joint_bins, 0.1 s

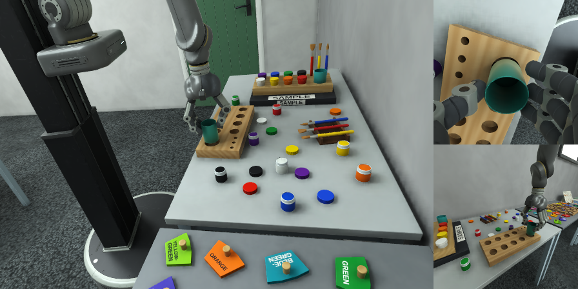R joints 15 44 -6 122 12 17 140, 459 -154 108, -1 0 -100, -100 0 1, 48, tips 0 -36 176, 30 32 178, 0 35 178, -30 32 178. Torso joints 918. Base. Camera 549 -961 530, -8 84 -53, 99 0 -14

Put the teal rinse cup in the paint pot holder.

129 128 129 129 129 126 128 55 128 128 128 128 128 128 128 128 128 128 128 128 128 128 128 128
